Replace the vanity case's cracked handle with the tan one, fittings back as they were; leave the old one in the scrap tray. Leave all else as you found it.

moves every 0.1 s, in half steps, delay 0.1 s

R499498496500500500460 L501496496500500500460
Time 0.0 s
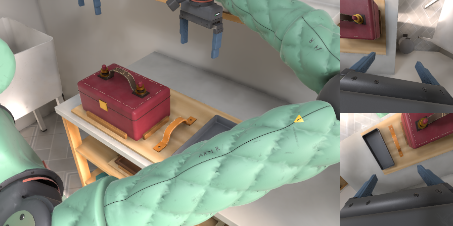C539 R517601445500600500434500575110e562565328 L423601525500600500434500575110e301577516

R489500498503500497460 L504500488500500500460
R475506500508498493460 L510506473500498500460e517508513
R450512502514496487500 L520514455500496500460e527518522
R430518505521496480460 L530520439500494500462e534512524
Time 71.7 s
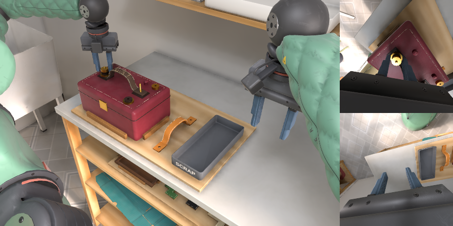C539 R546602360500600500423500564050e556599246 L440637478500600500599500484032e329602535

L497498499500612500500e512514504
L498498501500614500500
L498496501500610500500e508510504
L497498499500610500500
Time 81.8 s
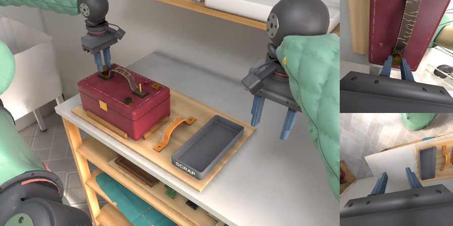C539 R546602360500600500423500564050e556599246 L440636477500600500438500422023e325586530

L497480499e503486497
L498464501500504500500
L499466504500518500500
L501482508501538502500
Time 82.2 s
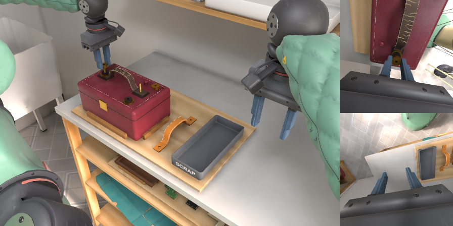C539 R546602361500600500423500564050e556599246 L440632478500600500437500423023e324584529

L503494516500564500500
L505496521500586500500e507516508
L505498526500598500500e507516508
L505498526502606499500e508522510
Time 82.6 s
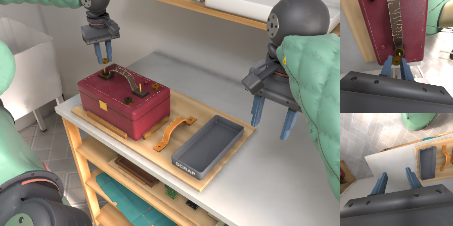C539 R546602361500600500423500564050e556599246 L441630481500600500410500457023e325586530

L505498526500608500500e510522509
L505498528500606500500e509520507
L507498525500600500500e509516507
L505500520502586499500e509516507
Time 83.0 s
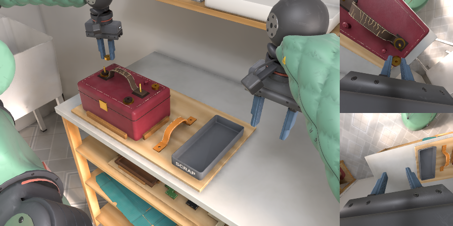C539 R546602360500600500423500564050e556599246 L442630487500600500406500534023e325591531

L503516514500564500500e509518507
L501534508500538500500
L499544504500518500500
L498544501
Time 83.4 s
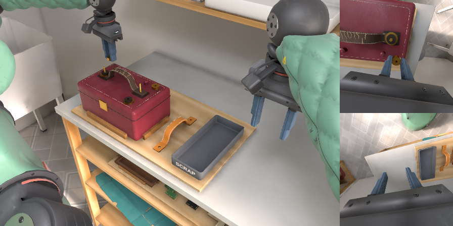C539 R546602360500600500423500564050e556599246 L444634490500600500432500573023e326594532

L497532499
L497522499
hold
hold
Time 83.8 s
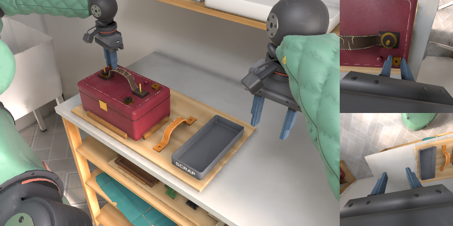C539 R546602361500600500423500564050e556599246 L444642490500600500434500575023e326598533

hold
hold
L497498499500502500512
hold
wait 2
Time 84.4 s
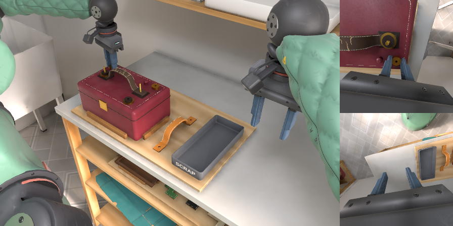C539 R546602360500600500423500564050e556599246 L444642490500600500434500575024e326598533

L497496499
L497478499
L497458499500500500510
L499444498500502500500e508476497
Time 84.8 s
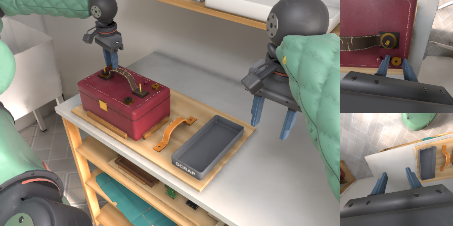C539 R546602361500600500423500564050e556599246 L444641490500600500434500575035e326598533

L499444496500510500500e509474497
L497460491500530500500
L492482484500550500500
L490496476500572500500
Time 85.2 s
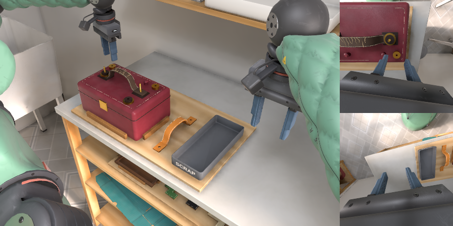C539 R546602360500600500423500564050e556599246 L443630489500600500442500582045e326593532

L488498472500588500500e510506505
L489500468500596500500e510504505
L488498466500598500500e512504504
L490498470500592500500e513510506
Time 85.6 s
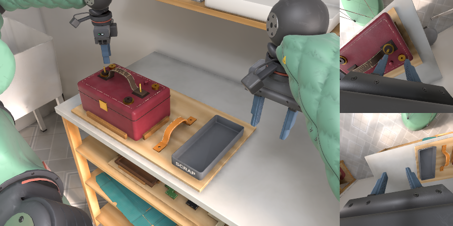C539 R546602361500600500423500564050e556599246 L441630484500600500500500600045e327594533

L489500474500582500500e510508505
L492512482500560500500
L494526487500540500500
L495538493500520500500
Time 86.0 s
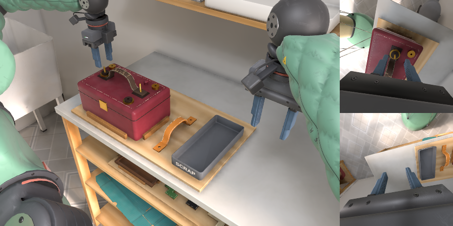C539 R546602360500600500423500564050e556599246 L440631478500600500556500583045e328596533

L497540499
L498532501
L497520499
L497508499
